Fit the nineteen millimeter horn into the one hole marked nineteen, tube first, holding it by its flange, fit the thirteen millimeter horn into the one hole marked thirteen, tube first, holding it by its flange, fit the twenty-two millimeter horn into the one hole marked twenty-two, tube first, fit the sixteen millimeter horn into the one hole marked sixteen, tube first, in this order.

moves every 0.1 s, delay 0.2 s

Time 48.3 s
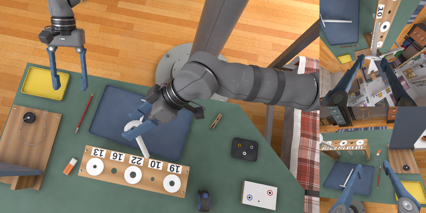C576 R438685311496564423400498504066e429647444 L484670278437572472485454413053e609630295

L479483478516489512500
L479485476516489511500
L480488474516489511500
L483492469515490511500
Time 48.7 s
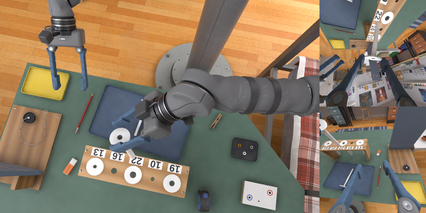C576 R438685311496564423400498504066e429647444 L476663271430568477504471404053e604631296

L486498464514491510500
L489506463511493507500
L491513467508495505500
L495516476
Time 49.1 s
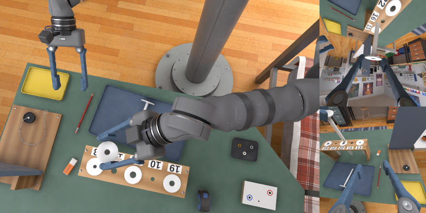C576 R438685311496564423400498504066e428647444 L470660260424562481518492402053e597633298

L498516486
L499511495
hold
hold
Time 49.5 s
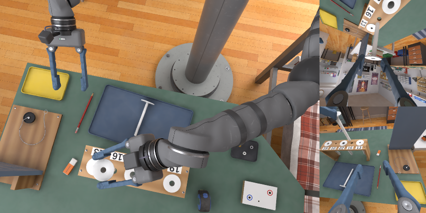C576 R438685311496564423400498504066e429647444 L467665250422560482522500403053e591636301

hold
hold
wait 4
L500505500
L500510500
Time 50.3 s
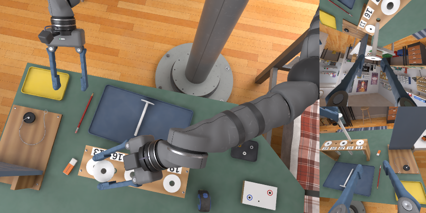C576 R438685311496564423400498503066e429647444 L467667250422560482523500403053e591637301

L500512500
L500510500
L500509500
L500509500
